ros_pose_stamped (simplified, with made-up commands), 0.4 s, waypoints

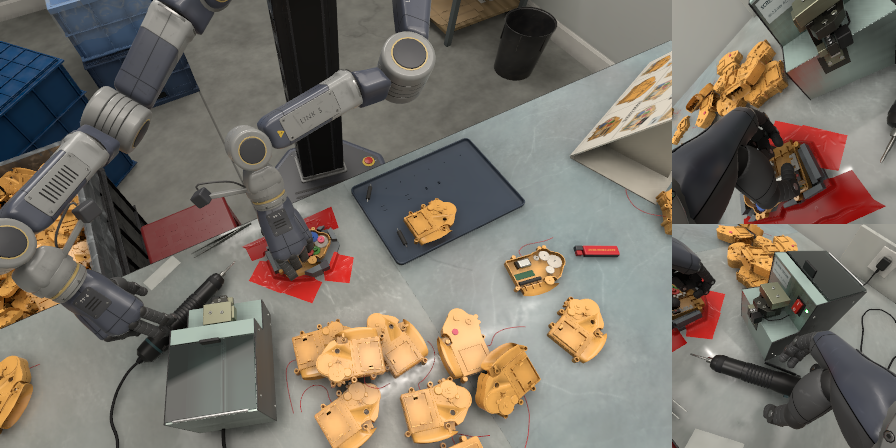R 562 -435 82, -23 20 -95, 85 51 -10, 60, tips 15 10 124, 23 84 125, 6 85 125, -10 40 66, -21 39 60. L 519 -201 31, -5 2 -100, -99 -16 5, 13, tips 18 -27 107, 17 -68 108, 7 -43 74, -10 -41 66, -22 -39 60. Base. Camera 883 -178 738, -50 11 -86, 28 96 -4
right_pose: {position: {x: 0.5620, y: -0.4351, z: 0.0825}, orientation: {x: -0.494, y: -0.855, z: -0.028, w: 0.153}}
right_gripper: {position: 0.0600}
right_thumb: {thumb_x: 0.0151, thumb_y: 0.0095, thumb_z: 0.1245}
right_index: {index_x: 0.0232, index_y: 0.0845, index_z: 0.1250}
right_middle: {middle_x: 0.0060, middle_y: 0.0846, middle_z: 0.1253}
right_ring: {ring_x: -0.0100, ring_y: 0.0402, ring_z: 0.0663}
right_little: {little_x: -0.0214, little_y: 0.0393, little_z: 0.0597}
left_pose: {position: {x: 0.5187, y: -0.2013, z: 0.0315}, orientation: {x: 0.761, y: -0.648, z: -0.025, w: 0.008}}
left_gripper: {position: 0.0132}
left_thumb: {thumb_x: 0.0179, thumb_y: -0.0273, thumb_z: 0.1066}
left_index: {index_x: 0.0171, index_y: -0.0677, index_z: 0.1078}
left_middle: {middle_x: 0.0065, middle_y: -0.0434, middle_z: 0.0741}
left_ring: {ring_x: -0.0096, ring_y: -0.0405, ring_z: 0.0660}
left_little: {little_x: -0.0217, little_y: -0.0388, little_z: 0.0600}
base: {forward: 0.0000, left: 0.0000, turn_left: 0.000}

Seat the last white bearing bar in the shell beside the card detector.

right_pose: {position: {x: 0.5618, y: -0.4352, z: 0.0823}, orientation: {x: -0.494, y: -0.855, z: -0.028, w: 0.153}}
right_gripper: {position: 0.0605}
right_thumb: {thumb_x: 0.0153, thumb_y: 0.0097, thumb_z: 0.1245}
right_index: {index_x: 0.0237, index_y: 0.0853, index_z: 0.1246}
right_middle: {middle_x: 0.0060, middle_y: 0.0848, middle_z: 0.1253}
right_ring: {ring_x: -0.0100, ring_y: 0.0403, ring_z: 0.0663}
right_little: {little_x: -0.0210, little_y: 0.0396, little_z: 0.0595}
left_pose: {position: {x: 0.5185, y: -0.2005, z: 0.0346}, orientation: {x: 0.761, y: -0.648, z: -0.026, w: 0.008}}
left_gripper: {position: 0.0126}
left_thumb: {thumb_x: 0.0178, thumb_y: -0.0265, thumb_z: 0.1072}
left_index: {index_x: 0.0172, index_y: -0.0673, index_z: 0.1077}
left_middle: {middle_x: 0.0065, middle_y: -0.0435, middle_z: 0.0743}
left_ring: {ring_x: -0.0097, ring_y: -0.0406, ring_z: 0.0653}
left_little: {little_x: -0.0215, little_y: -0.0393, little_z: 0.0597}
base: {forward: -0.0001, left: 0.0000, turn_left: 0.000}
